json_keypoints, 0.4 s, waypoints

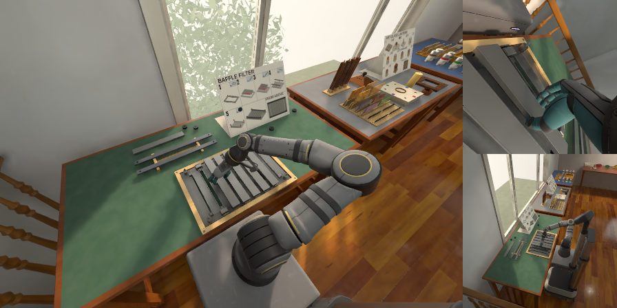R 362 -36 39, 20 0 -98, -1 100 0, 30, tips 13 18 104, 18 60 105, 3 61 105. Base. Camera 6 119 652, 56 -33 -76, -51 -86 0
{"arm": {"points": [337.4, -36.1, 156.2, 362.2, -60.5, 38.7, 361.4, -10.6, 38.7], "thumb": [12.8, 17.9, 104.2], "index": [17.9, 60.1, 105.2], "middle": [3.1, 60.7, 105.1]}, "base": [0.0, 0.0, 0.000]}

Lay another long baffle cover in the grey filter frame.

{"arm": {"points": [337.7, -36.3, 147.2, 362.3, -53.2, 29.6, 361.8, -18.3, 29.7], "thumb": [13.8, 27.6, 102.2], "index": [18.2, 53.2, 103.5], "middle": [3.1, 57.9, 104.3]}}
